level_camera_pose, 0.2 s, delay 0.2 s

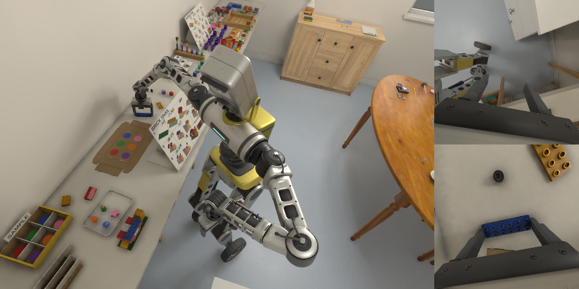R -369 1099 1221, 0 100 0, 100 0 6, 95. L 72 945 414, 0 100 0, -75 0 -66, 74. Base. Camera 1892, 7 74 67, 100 -10 0
R408775555500600500600500506095 L518736353500600500425500434074 B500500500

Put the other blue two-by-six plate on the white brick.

R408768553500600500600500506085
